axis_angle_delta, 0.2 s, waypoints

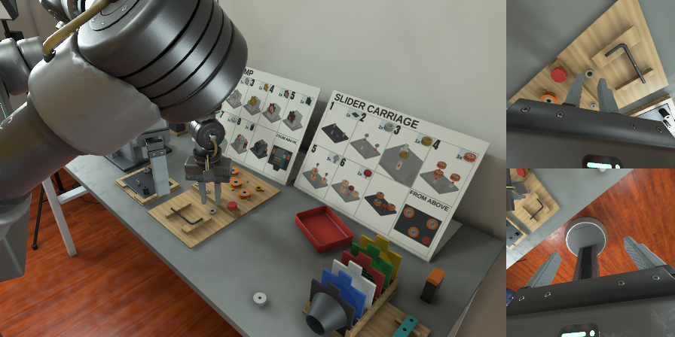R 360 -142 326, 0 0 -100, 0 -100 0, 110. L 515 85 48, 0 1 -100, -87 49 1, 26. Base. Camera 299 -699 680, 33 77 -55, 92 -40 0

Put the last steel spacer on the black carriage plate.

right position: 0.0 0.1 0.0
left position: 0.1 0.0 -0.3; rotation: -0.49 -0.82 -0.29 0.3
base: 0.0 0.0 0.0
